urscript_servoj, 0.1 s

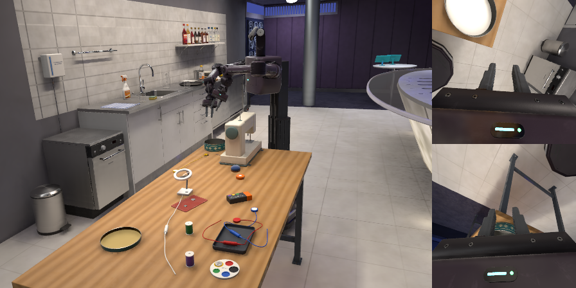R joints 79 66 -98 122 -49 -9 54, 430 -149 956, 23 40 -89, -97 12 -19, 30. L joints 101 45 -98 123 -72 -18 52, 483 107 1064, 43 -12 -89, 80 -39 45, 30. Torso joints 805. Base. Camera 1322 2375 1531, -33 -90 -29, -93 36 -3
servoj([1.3849, 1.1533, -1.7153, 2.1308, -0.8599, -0.1635, 0.9376]) # right
rq_move(186) # right
servoj([1.7626, 0.7825, -1.7149, 2.1447, -1.2630, -0.3068, 0.8995]) # left
rq_move(185) # left
set_torso([0.805])
set_base([0.000, 0.000, 0.0000])

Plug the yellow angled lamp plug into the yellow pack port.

servoj([1.3850, 1.1534, -1.7154, 2.1319, -0.8600, -0.1646, 0.9382]) # right
servoj([1.7629, 0.7831, -1.7149, 2.1456, -1.2633, -0.3069, 0.8999]) # left
set_base([0.039, -0.022, 0.0350])
